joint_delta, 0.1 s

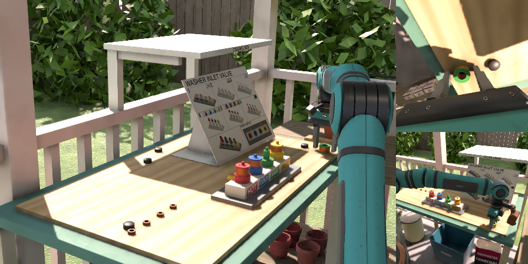R joints 39 29 68 0 83 32, 749 -555 31, 0 0 -100, 94 33 0, 54. Base. Camera -384 609 517, 83 -49 -27, -51 -86 2

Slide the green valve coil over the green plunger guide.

R500500500500501500479 B500500500
